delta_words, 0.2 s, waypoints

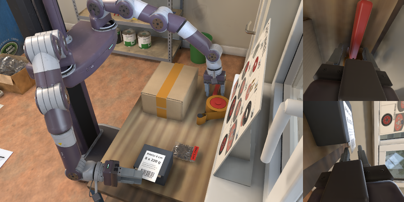R -92 804 455, 98 14 -10, 14 -99 -2, 28. L 264 847 921, 12 99 -11, 92 -15 -36, 62. Base. Camera 896, -4 69 72, 100 6 0

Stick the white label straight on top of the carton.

R right 0 close 28 L right 0 tipaway 0 B500500500
